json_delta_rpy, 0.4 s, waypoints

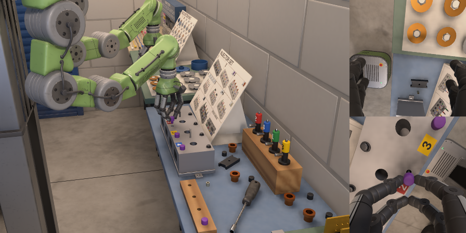R 408 66 122, 0 0 -100, -87 -50 0, 12, tips 18 -12 147, 18 16 146, -18 7 144, -18 -6 144. L 416 482 199, 0 0 -100, 100 9 0, 126, tips 18 74 147, 18 -74 147, -18 -74 147, -18 74 147. Base. Camera 199 -1192 682, 16 90 -41, 98 -19 -2

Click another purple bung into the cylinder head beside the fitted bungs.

{"right": {"position": {"x": 1.3, "y": -0.4, "z": -14.1}, "rotation": {"roll": 0.3, "pitch": -0.1, "yaw": 0.2}, "grip": 0.00, "thumb": {"thumb_x": 0.0, "thumb_y": 8.6, "thumb_z": -3.3}, "index": {"index_x": 0.0, "index_y": -11.6, "index_z": -3.9}, "middle": {"middle_x": 0.0, "middle_y": -3.7, "middle_z": -1.5}, "ring": {"ring_x": 0.0, "ring_y": 3.7, "ring_z": -1.5}}, "left": {"position": {"x": 0.2, "y": 0.1, "z": -0.1}}, "base": {"forward": -0.1, "left": 0.1, "turn_left": 0.0}}
